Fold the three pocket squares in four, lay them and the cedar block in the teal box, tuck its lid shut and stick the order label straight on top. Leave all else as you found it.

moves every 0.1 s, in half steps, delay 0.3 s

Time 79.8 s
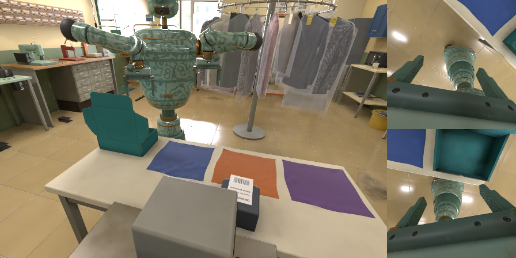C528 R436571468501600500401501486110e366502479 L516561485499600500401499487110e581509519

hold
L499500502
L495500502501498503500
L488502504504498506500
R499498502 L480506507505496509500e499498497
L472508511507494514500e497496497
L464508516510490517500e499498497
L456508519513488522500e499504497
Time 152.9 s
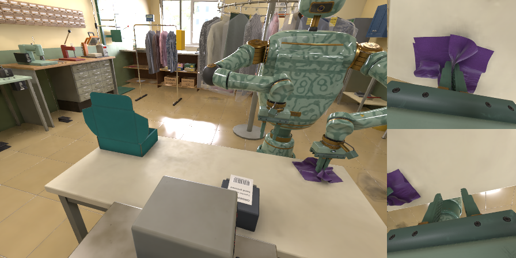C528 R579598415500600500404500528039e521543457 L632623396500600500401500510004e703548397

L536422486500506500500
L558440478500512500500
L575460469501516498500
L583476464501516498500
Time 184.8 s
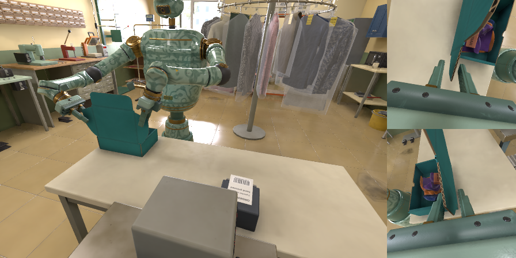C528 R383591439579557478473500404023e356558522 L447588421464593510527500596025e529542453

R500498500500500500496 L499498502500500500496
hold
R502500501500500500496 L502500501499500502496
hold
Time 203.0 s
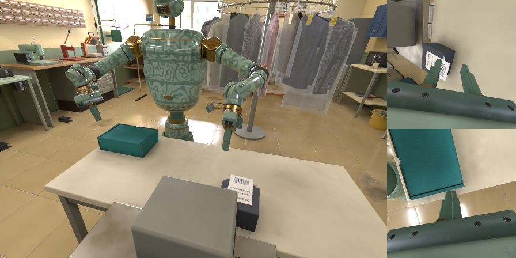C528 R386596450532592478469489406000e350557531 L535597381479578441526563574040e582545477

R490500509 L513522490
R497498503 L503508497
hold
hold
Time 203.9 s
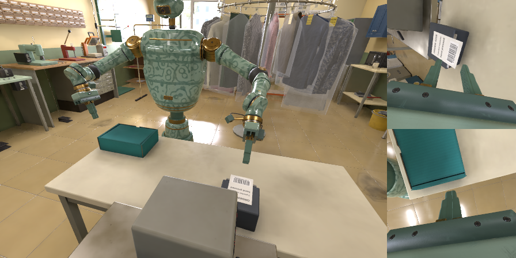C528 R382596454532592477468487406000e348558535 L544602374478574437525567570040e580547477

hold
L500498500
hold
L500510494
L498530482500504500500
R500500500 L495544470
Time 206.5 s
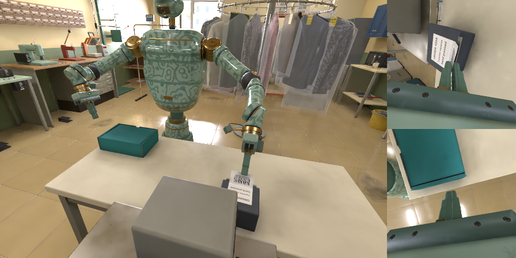C528 R382596453532592477468487406000e348558535 L541608366476574437526567570000e570552470

L499476497
L499462497
L499454497498500499500
L500448500490500503500
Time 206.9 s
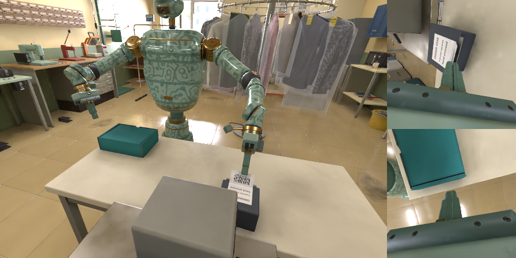C528 R382596453532592477468487406000e348558535 L541606366476574437526567570000e570551470

L499448504483502506500
L503448510480502507500
L504450512477500508500
L502458512480500507500
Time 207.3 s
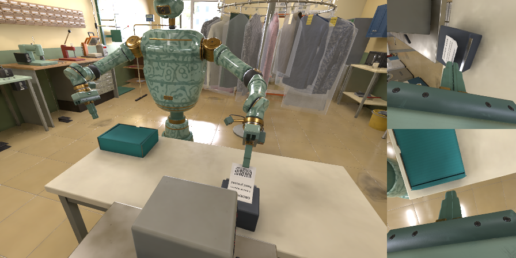C528 R382596453532592477468487406000e348558535 L541597365476571434525570567000e575548472

L501470509485502505500
L500484504492502503500
hold
hold
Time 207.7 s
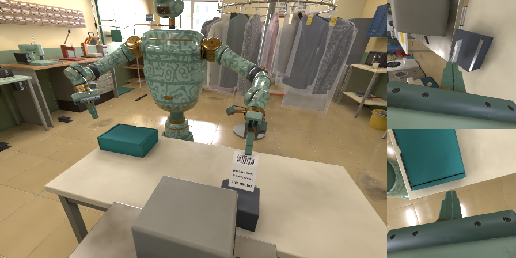C528 R382596454532592477468487406000e348558535 L542587367472559424521580555000e581546478

hold
hold
L478502517499500502500
R500500500 L454504534
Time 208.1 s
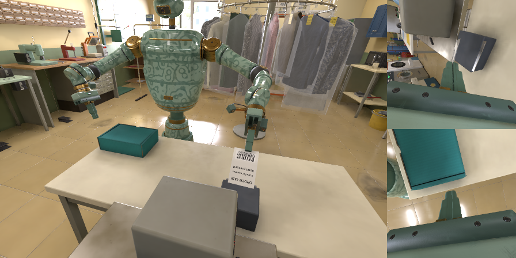C528 R382596453532592477468487406000e348558535 L542586368471557423521582554000e582546478

R503502499 L434504547497498501500
R503504499 L421506557496498500500
R503504499 L414508561
R503502499 L414508561497498503500
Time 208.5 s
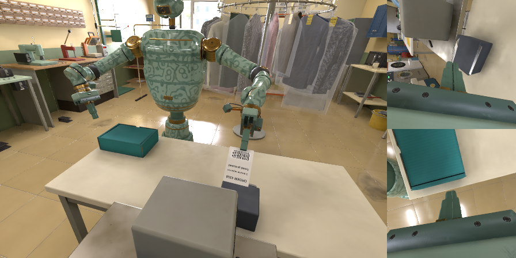C528 R382596453532592477468487406000e348558535 L536587372471557423520582553000e583548480

R503502499 L414506561497498503500
R501502498 L416506561497500503500
R501502498 L416508561497500501500
R503502497 L416508559496498500500
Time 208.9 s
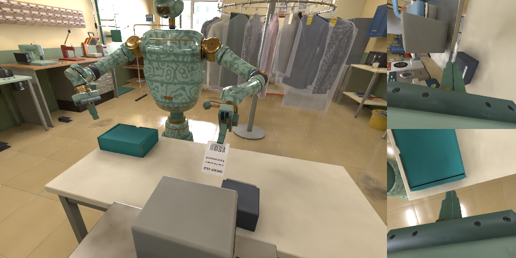C528 R383597453532592477468487406000e349558535 L517588385472554421518584551000e581555483

R503504497 L416506559496498500500
L416508559497498503500
R503502499 L416508561497498503500
R503502499 L416506561
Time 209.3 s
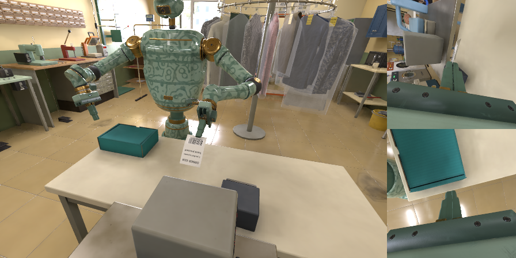C528 R383597452532592477468487406000e349559534 L497590400473551419517586548000e574565484

R503502499 L416508559496498500500
R503502499 L416508559e429548511
R505504498 L416508561497498501500e426542514
L416506559497498503500
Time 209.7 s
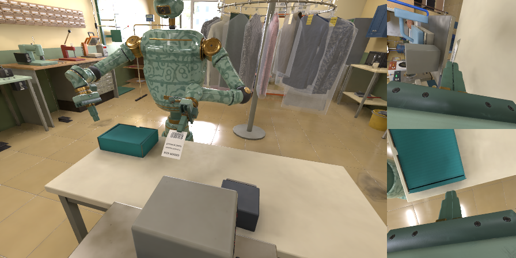C528 R384598452532592477468487406000e350559534 L479591413474549417515587546000e560578485

R503502499 L416508559495498502500
R501502498 L416508559
R501504498 L416508559496500500500
R503504499 L416508561496498500500
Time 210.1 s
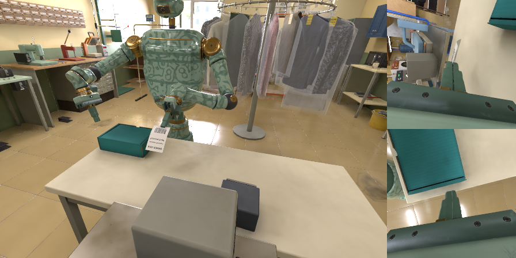C528 R385599451532592477468487406000e350560533 L463593424474547415514588545000e543587490

R503502499 L417508562497498501500e420518529
R503502499 L417508562497498503500e423510526
R503502497 L418508560
R505502498 L419506558497500501500
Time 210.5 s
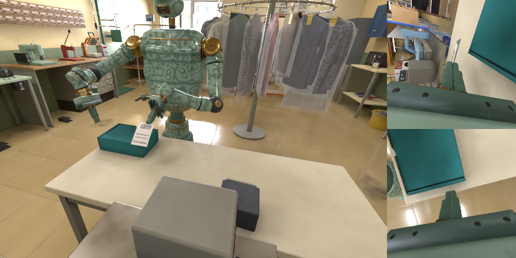C528 R385600451532592477468487406000e351560533 L445594438475544414513590542000e525592496

R503502499 L434506547497500501500
L454504535497500501500
L476502518
L493500506
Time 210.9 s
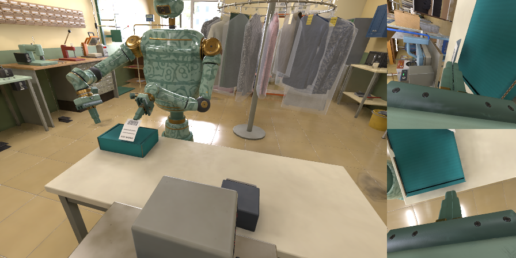C528 R385600450532592477468487406000e351560532 L426596451476541412511591540000e510593503

hold
hold
R502500501
hold
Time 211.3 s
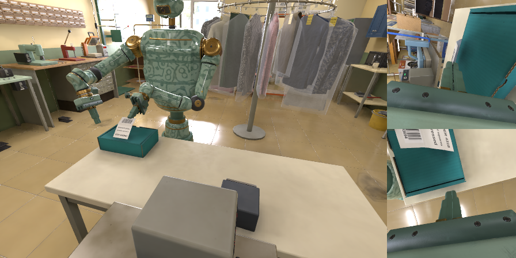C528 R385601450532592477468487406000e351561532 L423596454476541412511591539000e507593505

hold
hold
L502500501
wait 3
R512502496 L499510502497500501500
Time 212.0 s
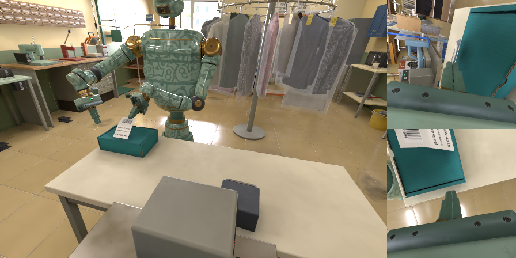C528 R386601450532592477468487406000e351561532 L423596454475541412511591539000e507593505

R526506493 L500522506493500502500
R539510489 L500534511490500503500
R544512487 L501540513490500503500
R548512487 L502544516492500503500e513504501
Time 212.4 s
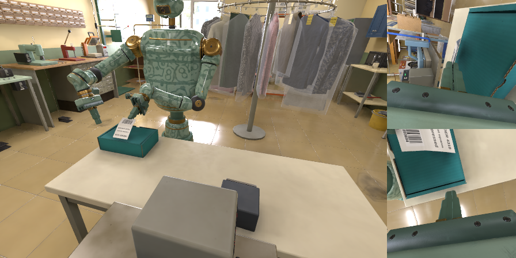C528 R389602449532592477468487406000e353561531 L423600454475537411510593536000e508593505

R546512486 L504542517495500502500
R539510489 L505534515496500500500
R531508493 L504524510
R536508491 L502512507
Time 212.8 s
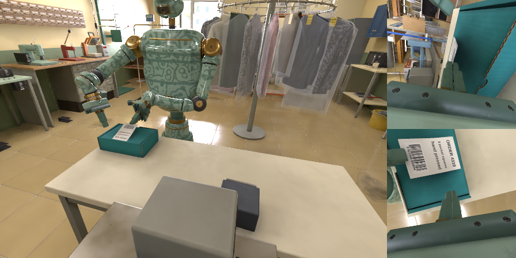C528 R399605446532592477468487406000e357564526 L423609457475532409509595531000e510594506

R546506488
R551506486
R552508488
R547514489 L500500500
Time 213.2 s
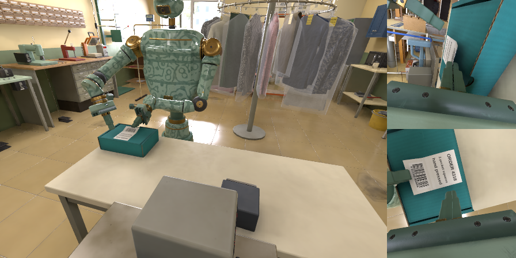C528 R406606444532592477468488406000e362566522 L424611459475531408509595530000e511594507

R543520489
R531524493
R516522498 L500498500499500502513
R506514500 L500494500
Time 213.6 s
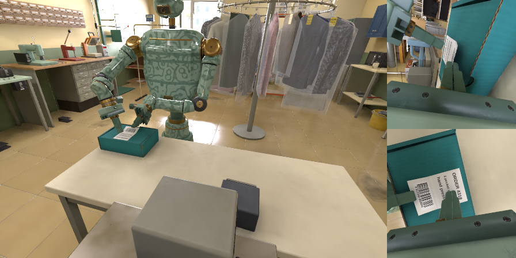C528 R417610441533592477468488406000e368568518 L424611458475531408509595530000e511594507

R504510501 L499490502
L500494504
L503496510
L512496520498500499500
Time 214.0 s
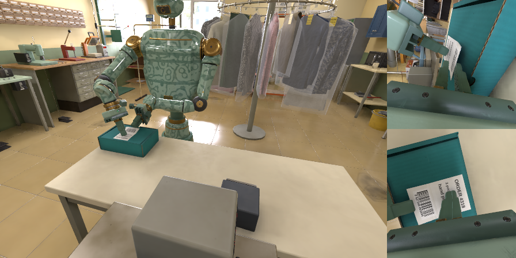C528 R418611440532592477468487406000e369569518 L424610458475531408508595530013e511594507

L521496530
L524498533
R504508501 L528496528497500501508
R506496513 L543492506
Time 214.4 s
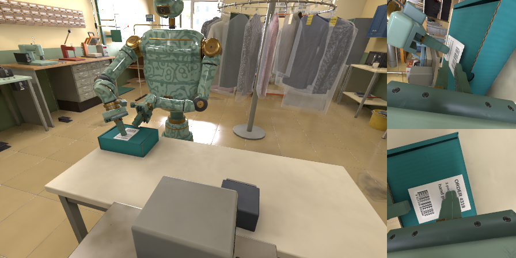C528 R418611440532592476468487406000e369569518 L427609463475530408508595529013e513595509

R509484525 L559488482500500500509e557502482
R512484535 L567486471503500499500e564496474
R512492541e489510523 L566484468504500500508
R506502528 L562474458510500497500
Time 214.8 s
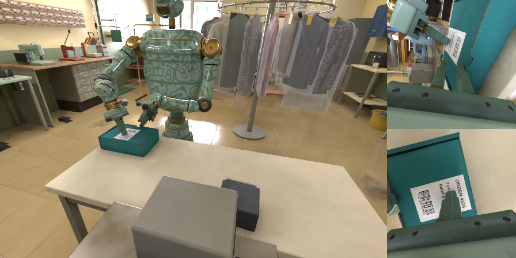C528 R419610444532592477468487406000e368569519 L437608463474530408508595529031e522597510

R502510512 L558466446516500493508
R501512503 L555462438519498495500
R501512503 L553464441519498495504
R501510503 L544468455517500496500e523486475
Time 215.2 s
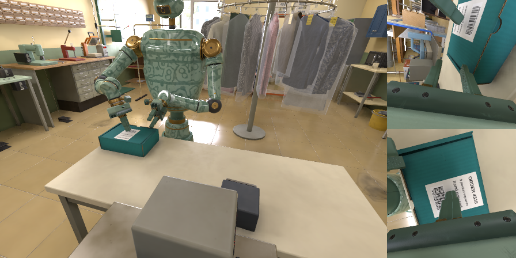C528 R421611449532592477468487406000e367571522 L450602453475539411511592538047e535595504

R501506503 L530476467512500496500e515488478
R501504503 L516488481
R501502503
R504490512
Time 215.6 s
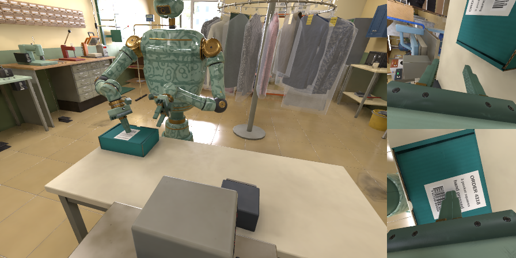C528 R421612449533592477468487406000e367572523 L458596444476550416514587548051e540592499

R506478522 L499498502
R509480536
R513496548
R509514536
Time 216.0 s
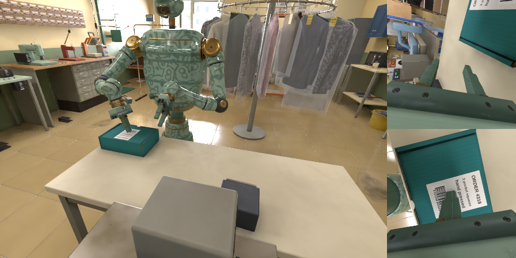C528 R422610451532592477468487406000e366571524 L458596444476550416514587548051e540592498

R504524517
R501518503
hold
R500502500
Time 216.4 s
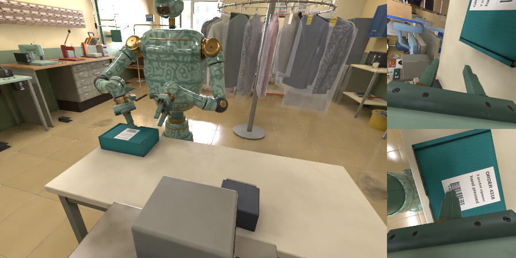C528 R423612458532592477468487406000e364573528 L458596444476550416514587548051e540592499

hold
hold
R490480503
R478458506499500502510
R460442510
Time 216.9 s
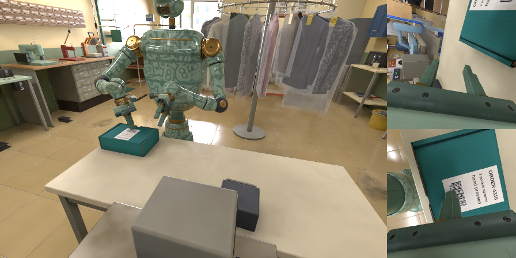C528 R423612458533592477468488406000e364573529 L458596444477550416514587548051e540592499

R442436516500500500521
R430440520
R423448521501500498515
R420454524e454462544
